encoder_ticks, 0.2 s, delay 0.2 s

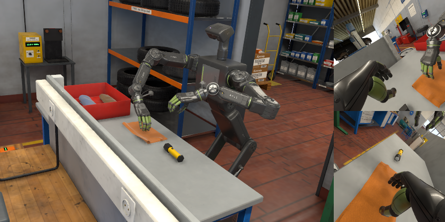R joints 102 13 -136 68 -11 40 97, 539 -20 888, 1 2 -100, 0 100 2, 69, tips 15 5 124, 21 89 125, 4 89 125, -13 89 122, -27 88 110. L joints 58 72 -51 124 61 -44 39, 500 218 1070, 34 -30 -89, -86 29 -42, 32, tips 15 -24 124, 21 -70 125, 4 -70 125, -13 -71 121, -27 -73 109. Torso joints 428. Base. Camera 1434 1518 1670, -53 -77 -36, -84 54 8
3206,2198,498,2822,1917,2498,3156,69,15,5,124,21,89,125,4,89,125,-13,89,122,-27,88,110,2708,2872,1472,3456,2740,1546,2495,32,15,-24,124,21,-70,125,4,-70,125,-13,-71,121,-27,-73,109,428,0,0,2048

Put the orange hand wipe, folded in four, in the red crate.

3179,2207,523,2816,1878,2493,3170,70,15,4,124,21,88,125,4,89,125,-13,90,122,-28,91,109,2706,2874,1472,3455,2745,1552,2490,31,15,-24,124,21,-71,125,4,-71,125,-13,-71,121,-27,-73,109,428,0,0,2048
